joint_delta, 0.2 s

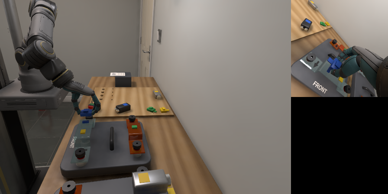R joints 32 33 -40 93 66 62 -100, 367 -372 136, 1 0 -100, 100 1 1, 31, tips 13 18 104, 20 61 105, 6 62 105. Torso joints 576. Base. Camera 479 -910 424, 15 90 -40, 99 -14 5

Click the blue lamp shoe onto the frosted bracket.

R506504499495498506496485t501515496i499492498m500493498 B500500500
